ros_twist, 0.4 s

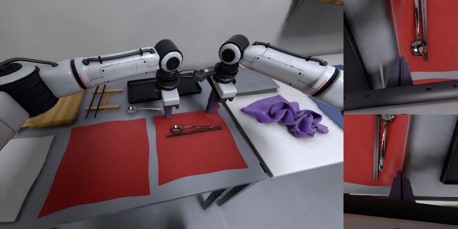R 559 -160 48, 13 2 -99, 98 18 13, 2. L 526 14 47, 13 2 -99, -98 -18 -13, 2. Base. Head 0 48. Camera 149 0 467, 67 0 -74, 0 -100 0

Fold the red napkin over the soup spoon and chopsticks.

right_twist: {linear: {x: -0.050, y: -0.009, z: 0.029}, angular: {x: 0.05, y: -0.29, z: 0.00}}
right_gripper: {position: 0.003}
left_twist: {linear: {x: -0.050, y: -0.010, z: 0.029}, angular: {x: 0.06, y: -0.27, z: 0.00}}
left_gripper: {position: 0.003}
cmd_vel: {linear: {x: 0.000, y: 0.000}, angular: {z: 0.000}}
head: {pan: 0.00, tilt: 0.00}
